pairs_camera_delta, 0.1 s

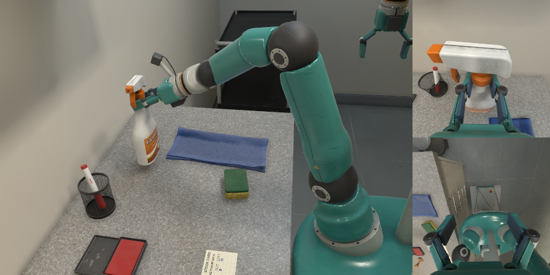R 496 -227 1022, 6 82 57, 98 7 -20, 96. L -189 -102 1023, -87 26 42, 21 -57 80, 31. Camera 728, -5 -82 -57

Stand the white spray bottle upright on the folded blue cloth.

R: position x=+0 y=+0 z=+0 | L: position x=+53 y=-13 z=+10 rotation rx=+0.3 ry=+0.0 rz=+0.3 grip=-31
